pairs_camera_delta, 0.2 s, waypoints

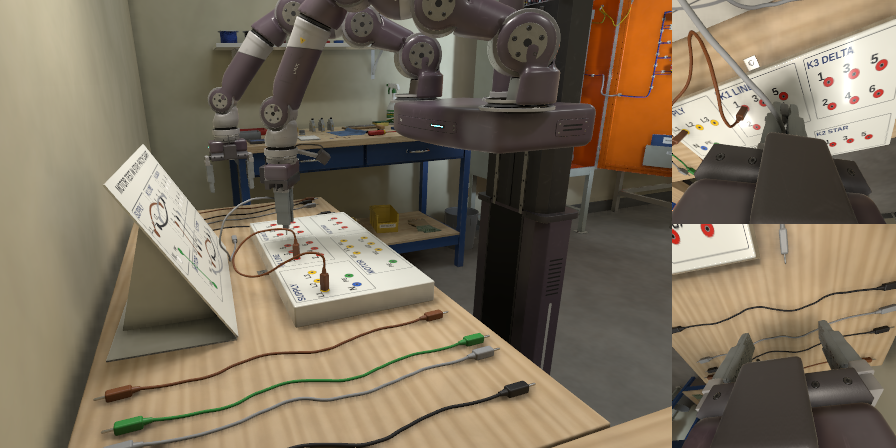R -283 -104 1209, 3 95 31, -93 14 -33, 94. L -110 -14 972, 2 95 31, 19 -31 93, 12. Base. Camera 1210, -3 -95 -31

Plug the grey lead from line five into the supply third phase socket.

R: position x=+3 y=+5 z=-15 rotation rx=+0.0 ry=+1.4 rz=+0.4 grip=-40 | L: position x=+1 y=+13 z=+2 rotation rx=-0.3 ry=+0.2 rz=-0.5 grip=-12 | base forward=+0 left=+0 turn_left=+0.0
